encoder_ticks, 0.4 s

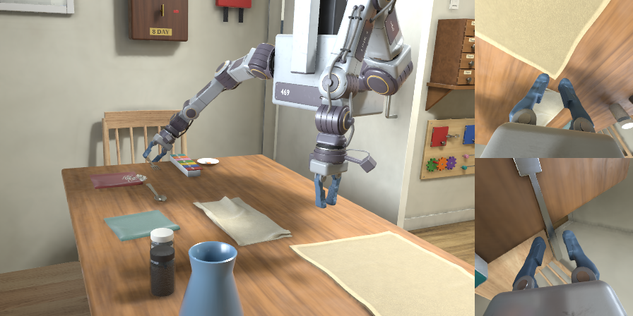R joints 123 107 10 61 1 -22 -6, 216 -665 11, 62 -17 -76, 74 -20 65, 28. L joints 140 12 -5 130 6 -9 -103, 298 275 135, 0 0 -100, 100 0 0, 16. Torso joints 480. Base. Camera 1043 880 463, -61 -75 -25, -78 63 3
3447,3269,2163,2739,2063,1801,1977,28,3639,2190,1990,3526,2118,1950,879,16,480,0,0,2048

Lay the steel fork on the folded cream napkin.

3466,3269,2146,2733,2065,1802,1975,0,3639,2189,1990,3525,2118,1950,879,16,480,0,0,2048
